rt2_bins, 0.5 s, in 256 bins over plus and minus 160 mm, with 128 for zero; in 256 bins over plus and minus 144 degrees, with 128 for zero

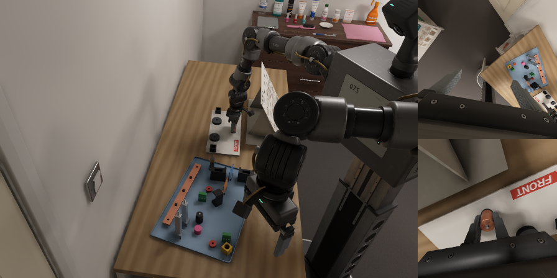R 125 -669 819, 0 0 -100, 70 72 0, 26. L 608 177 1339, 0 0 -100, 0 -100 0, 110. Base. Camera 929 482 1952, -37 -65 -66, -89 46 5

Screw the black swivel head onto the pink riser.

0 128 129 133 128 128 128 161 128 128 128 128 128 128 0 128 128 128
